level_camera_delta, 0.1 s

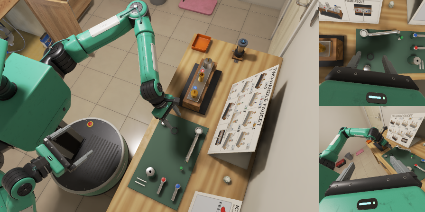R -337 757 248, 61 35 71, 68 23 -69, 110. L -7 993 415, 42 87 -27, -55 0 -84, 66. Base. Camera 1937, -7 90 44, 100 7 0

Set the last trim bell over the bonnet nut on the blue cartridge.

R500500500 L475513454500507500500 B500500500
